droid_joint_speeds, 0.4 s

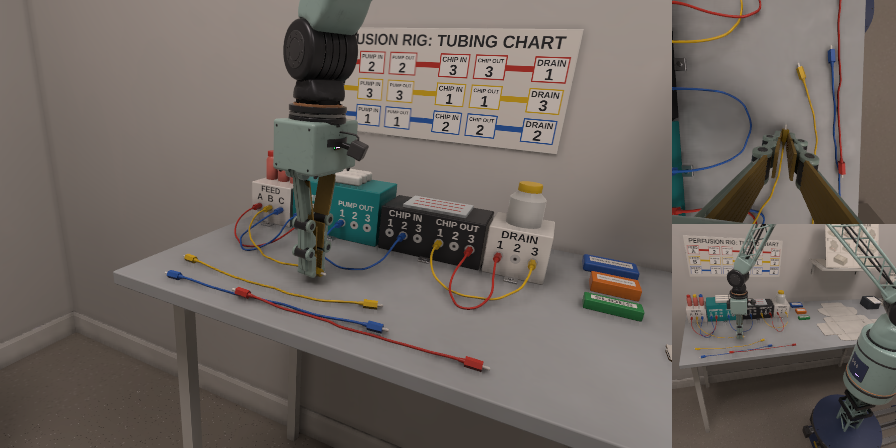R joints 28 47 106 0 26 160, 700 -353 37, 0 0 -100, 14 99 0, 11. Torso joints 164. Base. Camera 358 259 343, 42 -85 -32, -89 -46 6

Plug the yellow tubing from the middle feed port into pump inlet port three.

[0.09, 0.04, -0.31, 0.00, 0.27, -1.40, 1.00, 0.000, 0.000, 0.000, 0.000]
